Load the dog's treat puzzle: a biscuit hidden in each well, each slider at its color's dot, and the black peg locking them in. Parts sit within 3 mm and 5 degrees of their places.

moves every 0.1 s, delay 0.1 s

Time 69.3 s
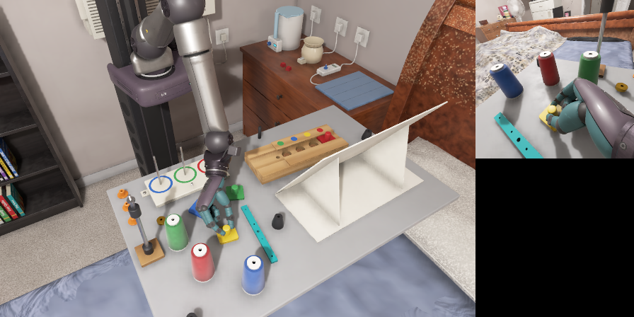C543 R491680377547571447425500434005t515532624i515561625m506544570r490540562l479539555e468565454

Rt502517494m500500497r500500497l500500498
hold
Rt502517494m500500497r500501498l500501498
R500497502
R501492503
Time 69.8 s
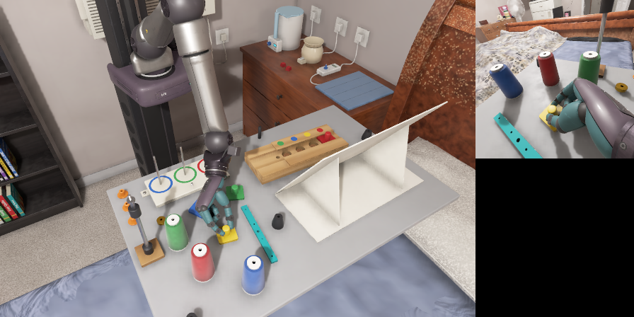C543 R491680377547571447425500434005t515532624i515561625m507544565r490540558l479540552e468565454

R505486511501499500500m500501498r500501499l500501499
R511480523502498500500
R518478537502497500500
R524478549503497501500r499501499l500501499
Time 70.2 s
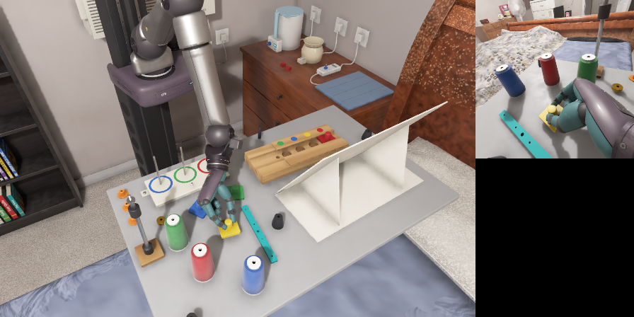C543 R494675383548572449426501432006t515532624i515561625m507545563r490541557l478541551e468560459

R528480555503496501500
R529483559503496502500
R529485560503495502500
R529487560504495502500
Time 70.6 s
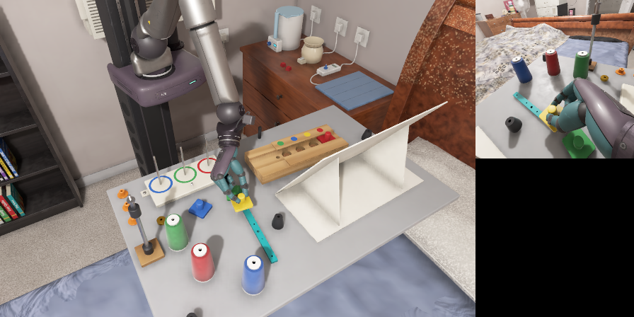C543 R504669401549574453429502429006t515532624i515561625m507545563r490542556l478542551e470552469

R530487560504495501500
R530488560504496501500
R530490561504496501500
R530492561504495501500
